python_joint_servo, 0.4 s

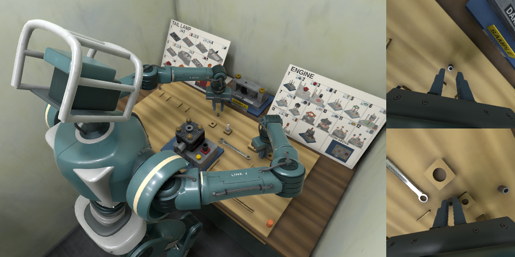R joints 88 46 -110 84 -89 69 -24, 513 -284 40, 0 0 -100, 88 -47 0, 12. L joints 83 -2 -97 39 -89 80 71, 593 20 71, 0 0 -100, 51 -86 0, 26. Torso joints 355. Base. Camera -92 -494 947, 45 46 -77, 66 -75 -7
right.servo_j([1.535, 0.804, -1.912, 1.458, -1.552, 1.202, -0.423])
right.gripper.move(0.012)
left.servo_j([1.445, -0.030, -1.686, 0.679, -1.560, 1.401, 1.244])
left.gripper.move(0.026)
torso.move(0.355)
base.move(0.000, 0.000, 0.000)

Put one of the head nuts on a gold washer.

right.servo_j([1.600, 0.825, -1.886, 1.535, -1.538, 1.278, -0.598])
right.gripper.move(0.000)
